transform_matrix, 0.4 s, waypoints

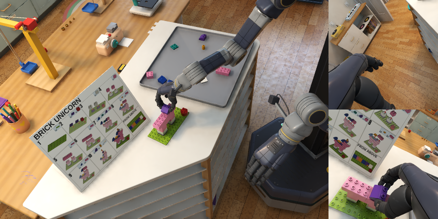R 608 -233 116, 19 8 -98, 44 -90 1, 26, tips 15 28 124, 24 69 125, 6 69 125, -10 42 56, -22 41 51. L 516 232 235, 0 0 -100, -100 0 0, 96, tips 15 12 123, 21 -106 124, 4 -106 125, -13 -107 122, -28 -104 102. Base. Camera 909 553 1139, -22 -59 -78, -86 49 -14
right matrix: 0.879 0.439 0.186 0.608 0.431 -0.899 0.084 -0.233 0.204 0.006 -0.979 0.116; gripper: 0.026; thumb: 0.015 0.028 0.124; index: 0.024 0.069 0.125; middle: 0.006 0.069 0.125; ring: -0.010 0.042 0.056; little: -0.022 0.041 0.051
left matrix: 0.000 -1.000 -0.002 0.516 -1.000 0.000 -0.001 0.232 0.001 0.002 -1.000 0.235; gripper: 0.096; thumb: 0.015 0.012 0.123; index: 0.021 -0.106 0.124; middle: 0.004 -0.106 0.125; ring: -0.013 -0.107 0.122; little: -0.028 -0.104 0.102
base: 0.000 0.000 0.000

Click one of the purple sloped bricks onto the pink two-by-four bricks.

right matrix: 0.879 0.439 0.186 0.609 0.431 -0.899 0.084 -0.231 0.204 0.006 -0.979 0.114; gripper: 0.012; thumb: 0.017 0.045 0.118; index: 0.023 0.059 0.123; middle: 0.006 0.061 0.122; little: -0.021 0.040 0.052
left matrix: 0.000 -1.000 -0.001 0.516 -1.000 0.000 0.000 0.231 0.000 0.001 -1.000 0.235
